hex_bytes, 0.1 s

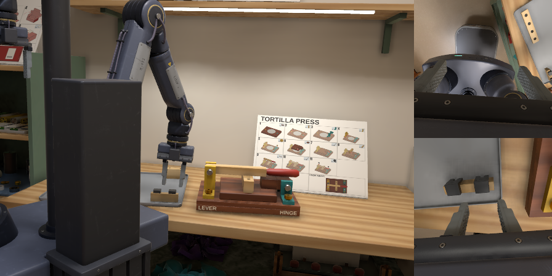R -95 359 1191, -8 100 -5, 100 7 -5, 44. L -530 32 1021, 0 100 0, 61 0 79, 110. Base. Camera 436, 1 17 98, 100 -4 0

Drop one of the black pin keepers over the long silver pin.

8427FC7F87C68287EA9AB800800800800800800000800800800
